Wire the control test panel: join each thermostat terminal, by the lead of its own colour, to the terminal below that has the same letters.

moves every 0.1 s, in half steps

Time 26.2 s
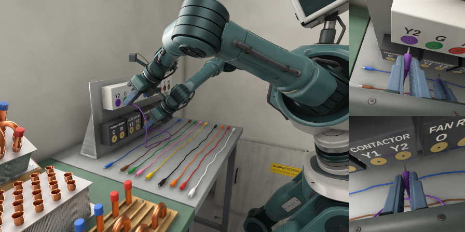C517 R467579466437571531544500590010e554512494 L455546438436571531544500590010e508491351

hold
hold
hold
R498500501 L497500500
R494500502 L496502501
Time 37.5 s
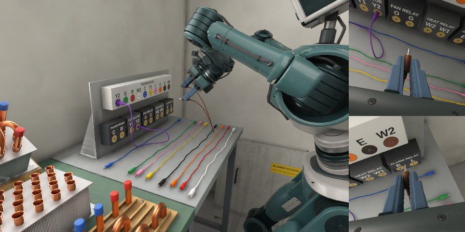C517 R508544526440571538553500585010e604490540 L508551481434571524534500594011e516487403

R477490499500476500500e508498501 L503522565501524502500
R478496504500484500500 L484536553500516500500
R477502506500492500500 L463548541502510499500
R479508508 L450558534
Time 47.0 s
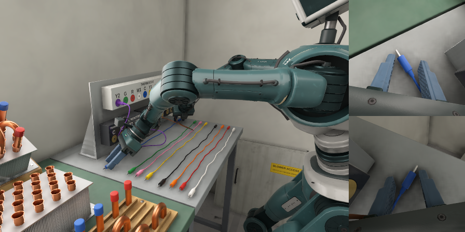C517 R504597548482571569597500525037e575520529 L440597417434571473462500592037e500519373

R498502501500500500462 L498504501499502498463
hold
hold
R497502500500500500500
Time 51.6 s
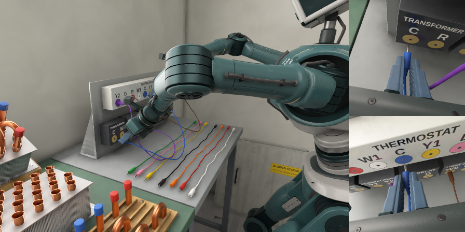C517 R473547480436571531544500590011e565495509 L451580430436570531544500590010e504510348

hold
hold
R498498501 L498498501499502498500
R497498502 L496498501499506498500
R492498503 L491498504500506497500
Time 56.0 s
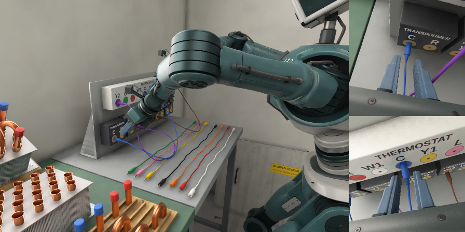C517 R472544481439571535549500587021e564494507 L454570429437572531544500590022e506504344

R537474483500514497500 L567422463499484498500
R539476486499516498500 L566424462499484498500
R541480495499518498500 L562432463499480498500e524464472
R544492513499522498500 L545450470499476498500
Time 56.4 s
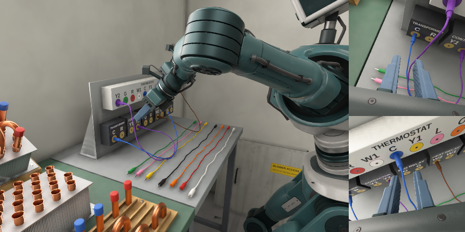C517 R480539478444572541559500581021e565489506 L468555421435572523533500595022e511497336

R552504531499528498500 L528468474498470497500
R559516551498534497500 L511488482498466497500
R561522564498536497500 L502498486500464497500
R563526570498536497500 L497506485500462497500
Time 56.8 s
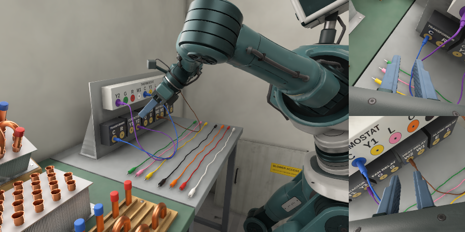C517 R494542489457573553578500562021e569488511 L471551416433574505506499600022e511493340

R565526569498538497500 L497506485499460496500
R567526568498538497500e526498533 L495504486498460497500
R564524567498538497500 L496504488499462498500
R564524567499538498500 L498506487500462497500
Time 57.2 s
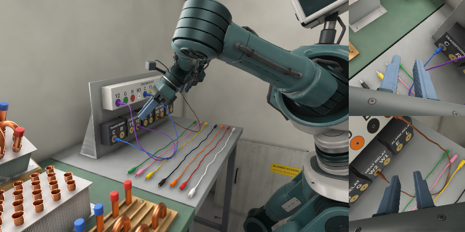C517 R507547502472575560591500541021e575488518 L470552413436575487480500598022e509492348

R565526566499536498500 L497506485500462497500e492494530
R564528567498536497500 L497510485500462497500e493494532
R558532567496538498500 L496516488502462499500
R543546560497538500500 L493532493502462499500
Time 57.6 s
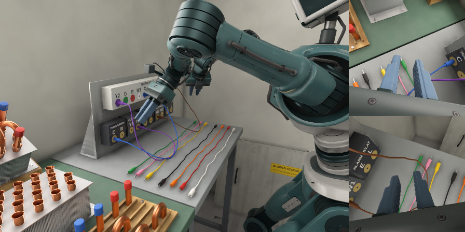C517 R522554518492577564599500511021e581491527 L470555410444577468450500587022e507492355

R527560554497536500500 L489552495500462497500
R515570551497536500500 L488568497500464497500
R508578549497538500500 L484580499502464499500
R503582545497538500500 L484582499503462498500
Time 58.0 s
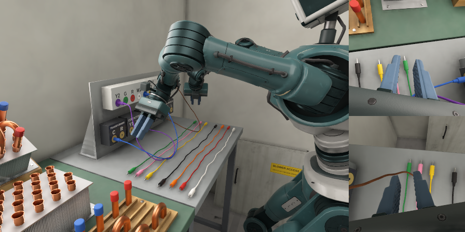C517 R525570529510578562599500484021e580499530 L467570409457578455428500569022e503499365

R503584545497536500500 L486584501503462498500
R503578542497534502500 L484578502503464500500
R504570539497530502500 L487570502503468500500
R502554530498524501500 L491554501502476499500
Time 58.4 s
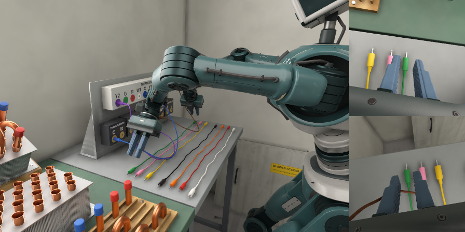C517 R525584537523579556593500462021e577511530 L464584410469579447414500551022e501511374

R501536519498516501500 L494536499502486499500
R500516507 L497516500
L500504500501498502500
hold
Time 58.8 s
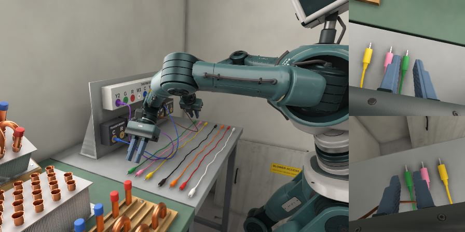C517 R526589539527580554590500456021e576514529 L463589410473580446410500544022e501514376

L500500500500500500500
R500500500502500499500
R501504502506500498500 L499504498496500501500
R501512504509500496500 L498510497491500504500
R501522504513500493500 L498520497486498508500
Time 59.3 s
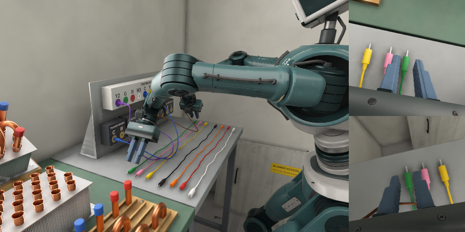C517 R526590540528577557590500456021e575515528 L463590409472578443410500544022e501515377

R502528503514500492500 L498528497484498509500
R502528503513500493500 L498530497487500507500
R501524502508500497500 L498524497492500503500
R501516502 L499516498
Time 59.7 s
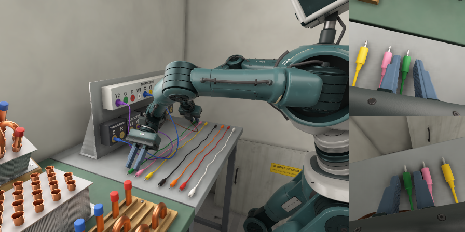C517 R526596540531571563590500455021e571520525 L462596409469571436410500543022e501520383

R501510502 L500510500
L500506500
R500504500
hold
hold
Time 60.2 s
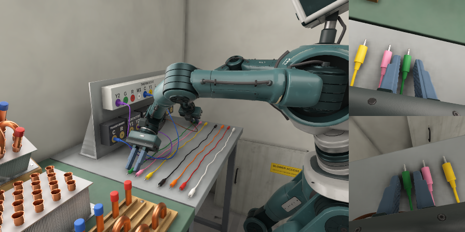C517 R526597540531571563590500456021e571520524 L462597409469571436410500543022e501521384

R500504500500500500478 L500504500500500500478
hold
hold
hold
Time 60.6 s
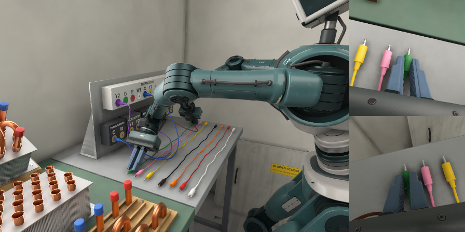C517 R526597540531571564590501456010e571521524 L462597409469570436410499543010e501521384

hold
R500498500 L503498498
R505490496499496498500 L506490495500504497500
R513474493500492500500 L512474496500508500500
R519456489500486500500 L519456496500512500500
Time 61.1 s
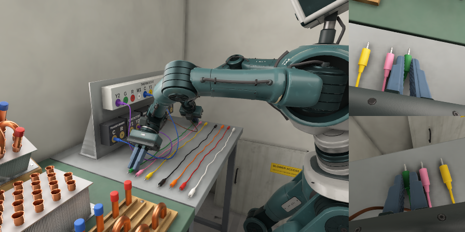C517 R527594540529571564591500458010e572518526 L464595408467571437411500546010e501518381

R524440482500482500500 L527440493500518500500
R530426476500478500500 L533426491500524500500e503434456
R528418470500474500500 L537420493500526500500
R521420465500472497500 L535420497499528498500
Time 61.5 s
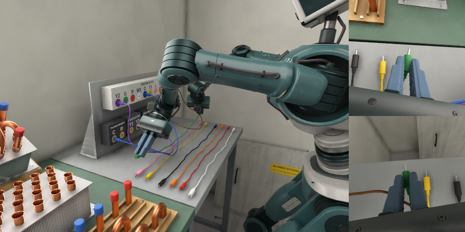C517 R532582535520571568596501471010e579506531 L469582407458571443419499558010e501506373

R508426460500470497500 L529424506499530498500
R496430454500468500500e514448492 L522430514499532498500
R483436446500464500500 L518436521499536498500
R471440440500462500500 L513440528500538500500
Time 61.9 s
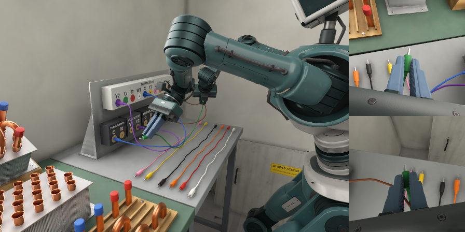C517 R533566526503571571600500495010e583495530 L475566409447571454435500576010e504495366

R464448437500462500500 L506446535500538500500
R463456435500462500500 L501452542500536500500
R462466431500462500500 L496458545500536500500
R459474426500462500500 L490464551500538500500
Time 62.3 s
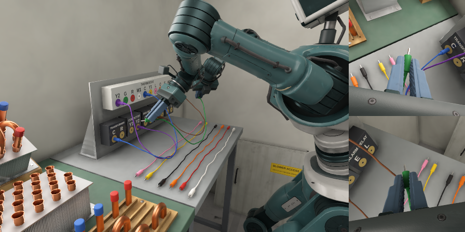C517 R525555510481570568596500526010e581489525 L477554418435571473461500592010e507490363

R455482421500462500500 L483468555500540500500
R454488420499462498500 L479472560500540500500
R454492420497462500500 L477476561500538500500
R454494422498462501500 L477478561502538499500
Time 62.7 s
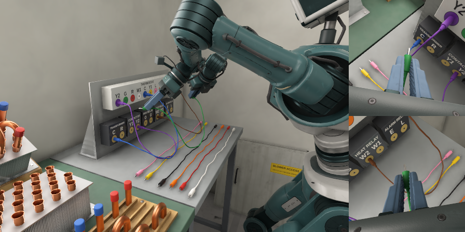C517 R516552495466571562587499549010e575488518 L473548428430571490486501599010e507488363

R452500431498464501500 L477480556502536499500e503494500
R452508441500466500500 L476484549500534500500
R449520460500470500500 L479488542501530502500
R446532480498474501500 L480496534500526500500
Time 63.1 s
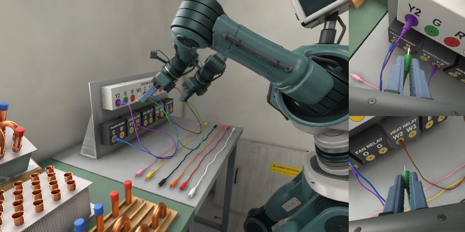C517 R504553481450571550570499572010e570489513 L468544441430571510514500599010e508487363

R446546500498478501500e488526501 L479502525500522500500
R443556514498480501500 L480506517500520500500
R442562522500482500500 L481508511502518499500
R444560526500484500500 L481510509502516499500
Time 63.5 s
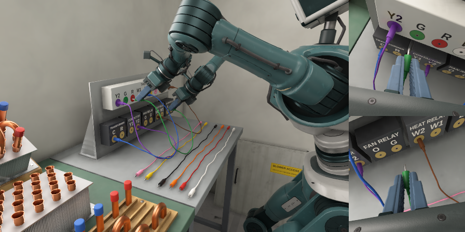C517 R492564483443571541558500581010e567497514 L464545445433571521529500596010e507490362

R449558525500484500500 L483508510500516500500
R453552524498484501500 L484506509501516502500
R461544521500486503500 L487506507500514500500
R467536516500488503500 L489506505500512500500
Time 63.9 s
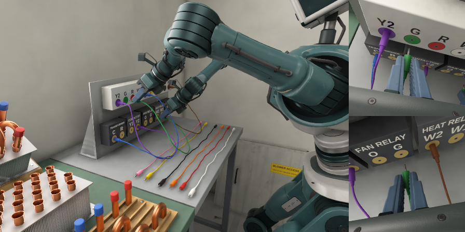C517 R482575488438571534549500587010e565505515 L460546447435571528540500592010e506492359

R477526509500492500500 L492504506500508500500
R486516505500494500500 L495502504500504500500
R492508503 L498502501500502500500
hold
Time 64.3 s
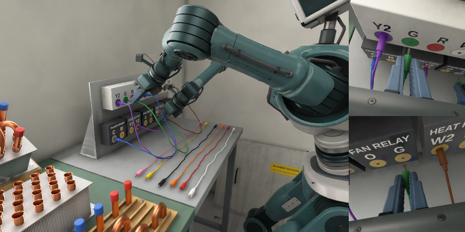C517 R478580490436570531544500590010e565508515 L459547448436571531544500590010e506493359

hold
hold
R498498501 L498498501
R496498501 L494498502
R490498503 L491498504
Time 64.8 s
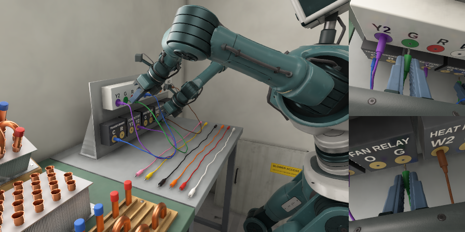C517 R477579490436570532544500590010e565508515 L458547448436571531544500590010e506493359

R486500505 L487498507
R485500506 L484500509
R481500509 L481500509
R480498510 L481500509
